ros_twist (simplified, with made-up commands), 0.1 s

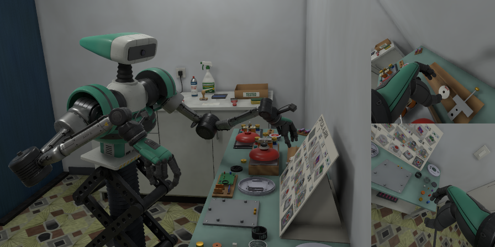R 430 -363 192, 0 0 -100, 100 9 0, 49, tips 15 14 124, 24 79 125, 6 79 125, -10 40 66, -21 39 60. L 618 364 93, 28 7 -96, -7 -99 -9, 50, tips 15 -15 125, 24 -79 126, 6 -79 126, -10 -41 66, -21 -39 59. Base. Camera 995 -1192 648, -48 83 -28, 88 48 -7

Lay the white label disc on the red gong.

right_twist: {linear: {x: 0.000, y: 0.000, z: 0.000}, angular: {x: 0.00, y: 0.00, z: 0.00}}
right_gripper: {position: 0.050}
right_thumb: {thumb_x: 0.000, thumb_y: 0.000, thumb_z: 0.000}
right_index: {index_x: 0.000, index_y: 0.000, index_z: 0.000}
right_middle: {middle_x: 0.000, middle_y: 0.000, middle_z: 0.000}
right_ring: {ring_x: 0.000, ring_y: 0.000, ring_z: 0.000}
right_little: {little_x: 0.000, little_y: 0.000, little_z: 0.000}
left_twist: {linear: {x: 0.018, y: 0.002, z: -0.103}, angular: {x: -0.02, y: 0.01, z: 0.07}}
left_gripper: {position: 0.050}
left_thumb: {thumb_x: 0.000, thumb_y: 0.000, thumb_z: 0.000}
left_index: {index_x: 0.000, index_y: 0.000, index_z: 0.000}
left_middle: {middle_x: 0.000, middle_y: 0.000, middle_z: 0.000}
left_ring: {ring_x: 0.000, ring_y: 0.000, ring_z: 0.000}
left_little: {little_x: 0.000, little_y: 0.000, little_z: 0.000}
cmd_vel: {linear: {x: 0.000, y: 0.000}, angular: {z: 0.00}}
